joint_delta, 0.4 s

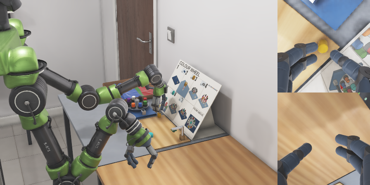R joints 12 8 142 -17 -108 -162, 446 -324 142, 9 1 -100, -77 64 -7, 40, tips 0 -29 145, 12 27 146, -12 28 147. L joints -3 44 65 -24 -77 -143, 764 231 58, 0 0 -100, 81 58 0, 20, tips 0 19 146, 12 -18 146, -12 -18 147. Torso joints 507. Base. Camera 15 -1468 972, 32 86 -40, 93 -36 -2

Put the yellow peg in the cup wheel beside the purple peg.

R500500500500500500499t500500500i500499500m500500500 L502493501502509503501t500499500i500500500m500500500 B500500500
